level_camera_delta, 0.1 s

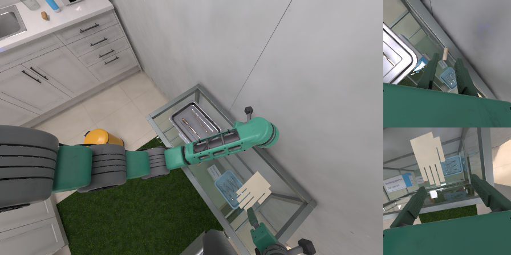R 249 546 -162, 27 94 21, 61 0 -79, 104. L 242 597 227, 12 91 40, 96 0 -28, 36. Base. Camera 1664, 0 93 36, 100 0 0

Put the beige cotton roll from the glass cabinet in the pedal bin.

R501499501500500500500 L500500501500500500500
